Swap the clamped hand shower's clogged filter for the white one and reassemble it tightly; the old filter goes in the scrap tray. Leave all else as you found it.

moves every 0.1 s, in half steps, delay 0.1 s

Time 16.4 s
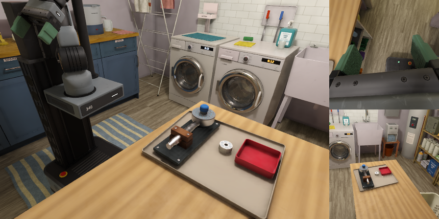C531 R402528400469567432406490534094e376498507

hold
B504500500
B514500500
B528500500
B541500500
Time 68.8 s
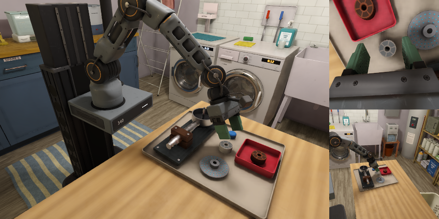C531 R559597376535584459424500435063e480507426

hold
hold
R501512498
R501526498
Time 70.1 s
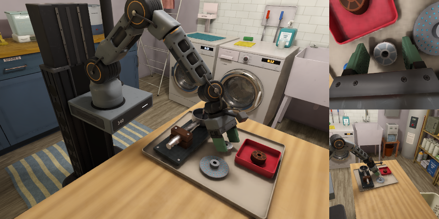C531 R559608375535584459424500435063e485512423

hold
hold
hold
hold
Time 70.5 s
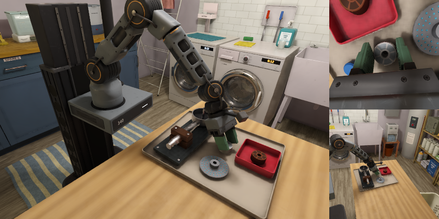C531 R559608375535584459424500435043e485512423

hold
hold
R500484500500500500490
R501462498
R501438498
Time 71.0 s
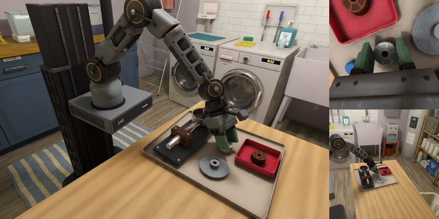C531 R559606375535584459424500435042e484511424

R500420500
R499410504500498500500
R496412512
R481434536500498500500
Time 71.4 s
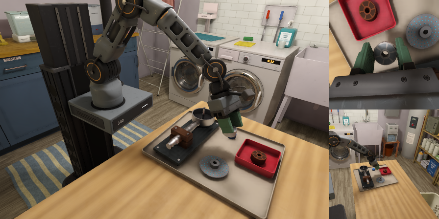C531 R559588376536584459425500434042e478505427

R467458563
R460482578
R459500582500498500500
R460506581
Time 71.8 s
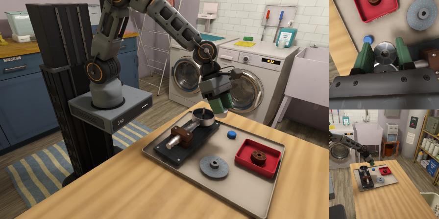C531 R552581390536584459425500433042e467497435

R462506575502498501500
R470506558
R480504540
R491504521
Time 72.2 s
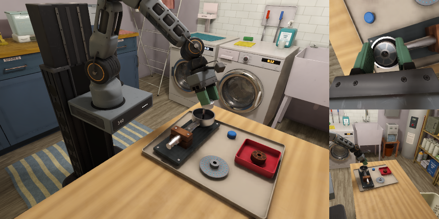C531 R544582404537584460426500433042e459493442

R498502506
hold
hold
R499510502
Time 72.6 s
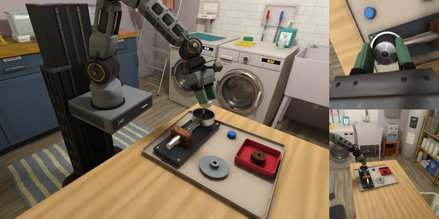C531 R543582406536584460426500433042e458493443

R497520503
R497526503
R499526502
R500526500
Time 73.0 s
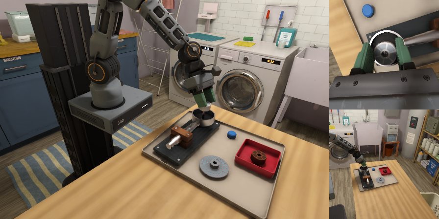C531 R543586406537584460426500433042e460493442

R500530500
R500532500
R499530502
R499530502
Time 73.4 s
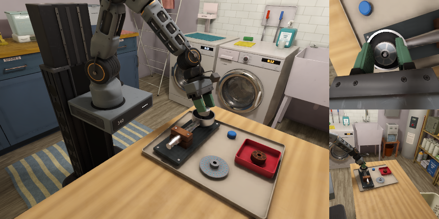C531 R543592406537584459426500433042e463495441

R499530502
R499530502
R499528502502500501500
R499518502
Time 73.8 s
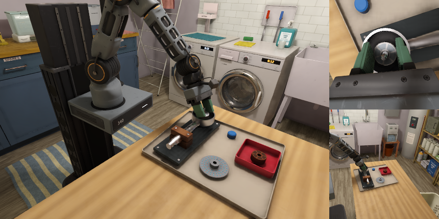C531 R543597406537584459426500433042e467496440

hold
hold
R497516500
R497518500
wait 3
R500510500
R500504500502500501510
R500502500502500501509
hold
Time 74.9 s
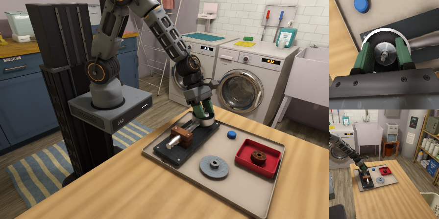C531 R543597406537583459426500433042e467496440

hold
hold
hold
hold
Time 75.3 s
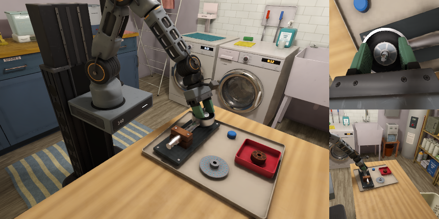C531 R543598406537584460426500433051e467496440

hold
R500480500
R501458498
R501440493
R502436478500502500500
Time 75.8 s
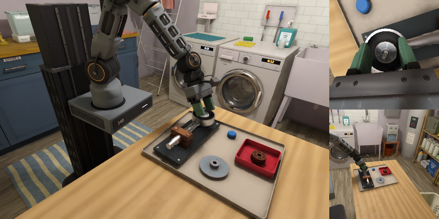C531 R543593406536584460426500433051e465495441

R502452447498510499500
R503476414498516499500
R502494396500520500500
R500500392500520500500
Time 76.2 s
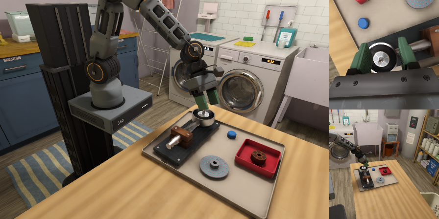C531 R543583395534584457422500437051e461494439

R500500392500520500500
R500502392500520500500
R502506393499522502500
R501514398497522500500
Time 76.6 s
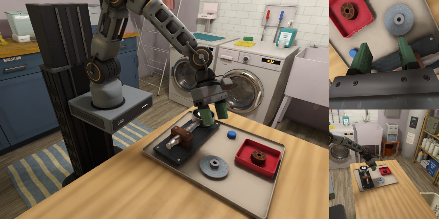C531 R544583372527584454413500450051e468498430

R502540419498516499500
R500564446500508500500
R500562474500504500500
R501546493
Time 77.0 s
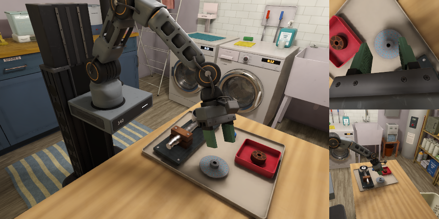C531 R544591354521584451408500461051e475506420

R500524500
hold
hold
hold
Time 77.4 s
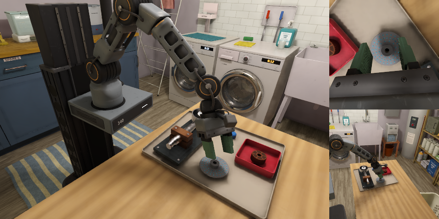C531 R544597353521584450408500461051e478508418

R500514500
R500526500
R499534502
R499538502
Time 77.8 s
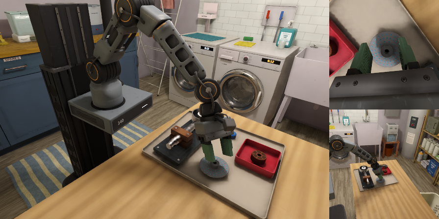C531 R545601353521584450408500461051e479510417

R499536502
R499528502
R499514502
hold
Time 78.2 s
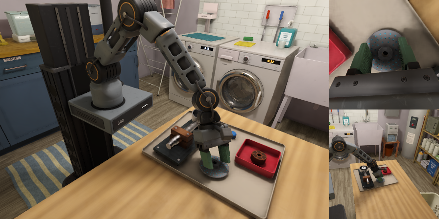C531 R544608353521584450408500461051e481512415

R500500500
R500500500500500500473
hold
hold
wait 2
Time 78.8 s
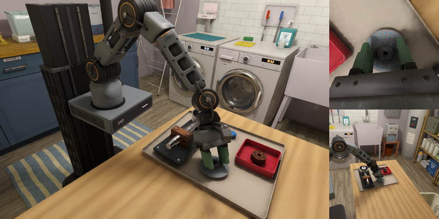C531 R544608353521584450408500461040e481513415

hold
R500500500500500500495
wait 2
R501480498500498500500
R501456498500494500500
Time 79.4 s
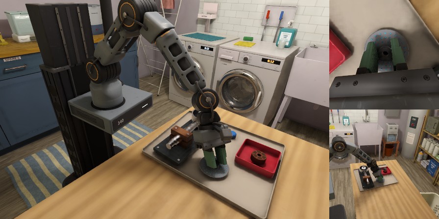C531 R544608353521584450408500461027e481513415

R501428498500492500500
R502410501500490500500
R501400506498488499500
R500406518498486499500
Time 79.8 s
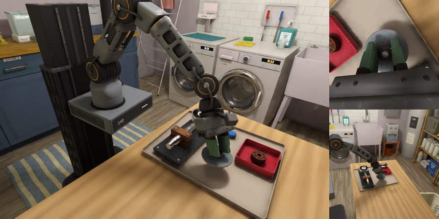C531 R545594353524584452410500456027e476507419

R500436551500486500500
R500472585500486503500
R502492602500486500500
R499502605500486500500
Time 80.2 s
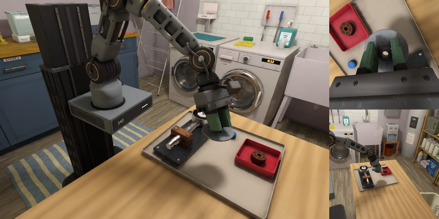C531 R544579364529584454416500446027e467499428

R498506607502486501500
R501506607502488501500
R501506604500488500500
R499506597501488498500
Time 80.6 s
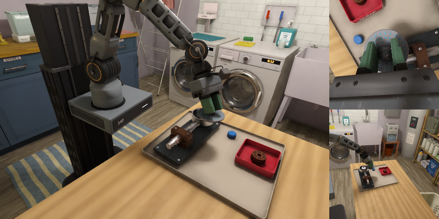C531 R544580385533584457421500439027e462495437

R498504578503490500500
R500504554502494501500
R500504528
R501500508500498500500
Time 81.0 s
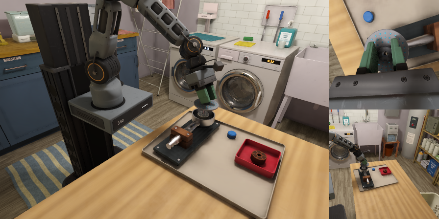C531 R543581404536584460426500433027e458493442

R500500500
hold
R500502500
R499510502
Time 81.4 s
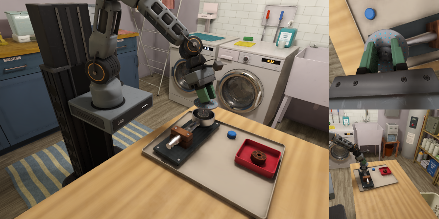C531 R543581405537584460427500432027e457493443

R499520502
R499524502
R499522502
R500520500
